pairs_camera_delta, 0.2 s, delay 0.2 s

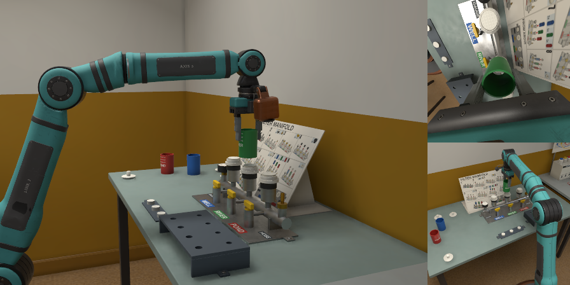R 108 -20 1345, 0 99 16, 93 -6 36, 57. Camera 439, 0 -99 -16

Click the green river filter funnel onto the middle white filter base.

position x=+6 y=+21 z=-9 rotation rx=-0.3 ry=+0.0 rz=-0.2 grip=-10
